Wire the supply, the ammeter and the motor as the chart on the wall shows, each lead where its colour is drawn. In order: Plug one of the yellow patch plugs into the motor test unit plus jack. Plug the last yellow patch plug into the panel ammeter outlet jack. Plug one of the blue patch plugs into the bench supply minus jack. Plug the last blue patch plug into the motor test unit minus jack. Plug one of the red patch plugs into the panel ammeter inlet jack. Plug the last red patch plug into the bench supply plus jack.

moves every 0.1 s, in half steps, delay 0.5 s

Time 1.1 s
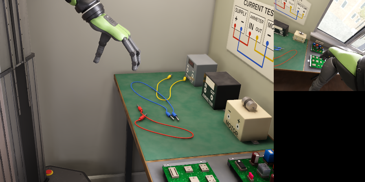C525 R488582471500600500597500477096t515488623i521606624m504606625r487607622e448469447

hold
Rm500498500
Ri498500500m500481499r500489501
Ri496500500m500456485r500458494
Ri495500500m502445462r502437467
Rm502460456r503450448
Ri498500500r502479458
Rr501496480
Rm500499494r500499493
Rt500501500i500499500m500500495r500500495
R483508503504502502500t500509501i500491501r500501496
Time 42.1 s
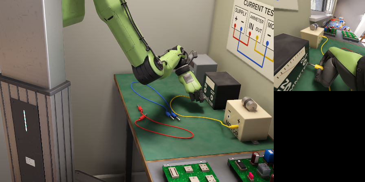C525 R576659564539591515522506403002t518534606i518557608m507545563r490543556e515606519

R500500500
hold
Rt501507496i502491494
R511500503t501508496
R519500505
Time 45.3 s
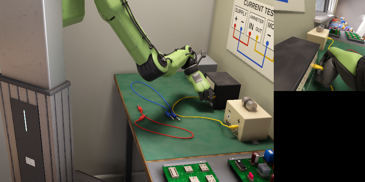C525 R585658566540591514522506403004t517532606i518559608m507545563r490543556e519605524

R484482493496492500500m500500505
R470472478490484499500
R456468463482472502500m500500502r500500501
R449468444471460506500r500500501
R443472427460448511500
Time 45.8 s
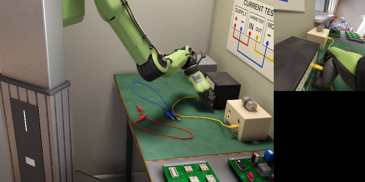C525 R585658566540591514523505403013t517527606i517566607m507544570r490540563e519605524

R443478422452438518500
R447486429448432522500
R455490441446428526500
R459494452447428528500
R463498462449432529500
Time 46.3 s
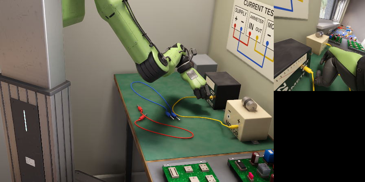C525 R575651556535593508546490412013t517527606i517566607m507544574r490540566e518596505

R463504466451434530500
R468512470455438530500
R472520473459444530500
R476526477467452527500
R483530480477460524500
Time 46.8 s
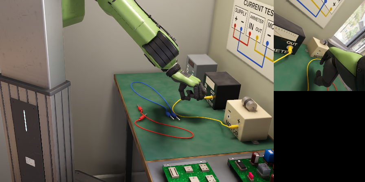C525 R561648538518596478592475468013t517527606i517566607m507544574r490540566e525572490

R489524486484474517500
R494512494494488509500
R497504499499498503500
hold
hold
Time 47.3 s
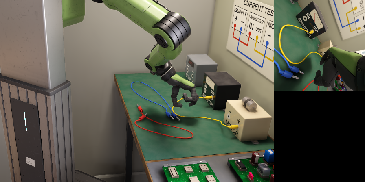C525 R554652529513586451596502528013t517527606i517566607m507544574r490540566e529561489

R496502512508500502500
R491506524515500505500
R490520522520498509500
R493534511520498514500
R496542500518500515500
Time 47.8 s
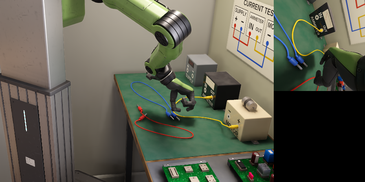C525 R553654528513585449594506533013t517527606i517566607m507544574r490540566e529562489

R497542495515500512500
R499534494511500510500
R500524496509500506500
R497514502505500504500
R496506509t500504500i500496500
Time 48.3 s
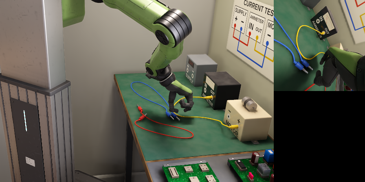C525 R551661533505593463593509535013t517527606i517566607m507544574r490540566e528561488

R498504508503500501500t500505500
R498506504i500496501
R498508501i500496501
Rt500501500i500496501
Rt500502500i500496501
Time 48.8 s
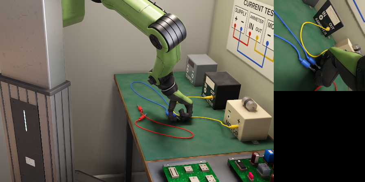C525 R550667532500595469593512536012t517527606i517566607m507544574r490540566e524565486

Rt500502500i500496501
Rt500503500i500496501
R493506497t500503500
Rt500503500i500496501
Ri500496501
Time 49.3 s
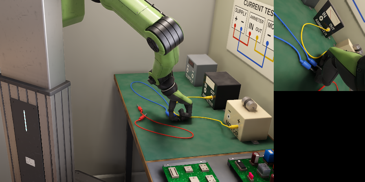C525 R550667533500595470593511536005t517533606i518562607m507544574r490540566e523566486

R495506496t500502500
R495504496t500502500i500496501
Rt500502500i500496501
R497502495t500504500i500496501
R497498495t501504497i501496498m500500499r500500499
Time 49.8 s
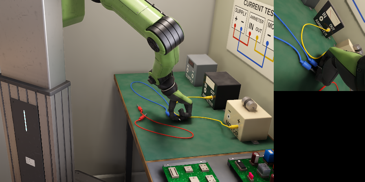C525 R550667534500596470593511536000t517537607i518558607m507544574r490540566e524566486

R497496495497500499500t502509493i502491494m500500497r500500497
R498494497t502512491i503489491
Rt501508495i501492495m500500497r500500497
Rt500504498i501495497m500500497r500500497
Rm500500497
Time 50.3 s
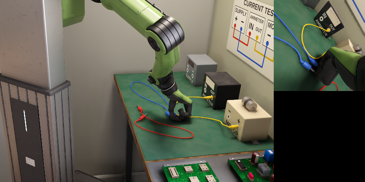C525 R550667534500595470593511536000t517539607i519556609m507544574r490540566e524565486

Rm500500497r500500497
R500492504496496498500m500500497
R503474512492490495500m500500497r500501497
R509460527489482493500
R517452543485468491500m500500497r500501498
